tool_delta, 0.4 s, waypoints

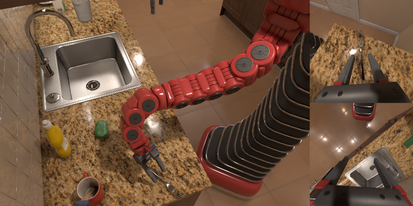R 9 536 992, 0 100 0, -42 0 -91, 80. L 13 829 304, 41 85 -34, -64 0 -77, 42. Camera 1784, 0 79 62, 100 0 0

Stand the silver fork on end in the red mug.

R500500500500500500500 L490499527500499500500
